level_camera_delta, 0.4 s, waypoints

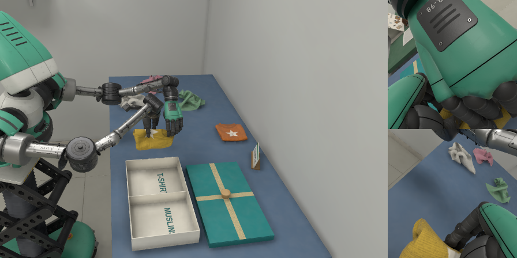R -148 802 1267, 0 100 0, -19 0 98, 9, tips 13 24 125, 21 48 125, 5 48 126, -12 46 121, -28 88 110. L -56 806 1279, -1 100 1, -20 -1 98, 0, tips 17 -46 121, 18 -63 126, 4 -57 125, -12 -52 121, -28 -55 109. Base. Camera 990, 4 52 85, 100 -7 0

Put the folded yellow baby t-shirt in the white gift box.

R500500501500500500491t507547478i496478488m500487492r501495497l500501500 L501501502500500500500t503472484i502526490m501512494r500500500l500499500 B510404501
